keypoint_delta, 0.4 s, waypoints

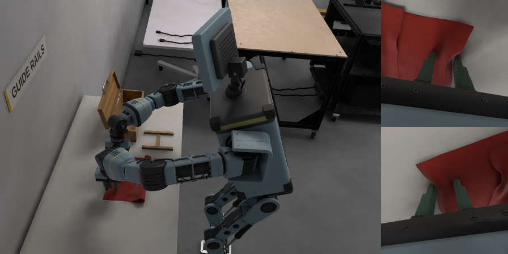R -242 1316 1295, 1 97 -23, 100 -2 -5, 32. L -248 1317 1134, 3 99 11, -100 3 6, 32. Base. Camera 1331, 5 63 77, 100 -8 0

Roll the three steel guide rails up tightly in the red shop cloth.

R510505500521500499481500501 L511506499519499499479500501 B500500500
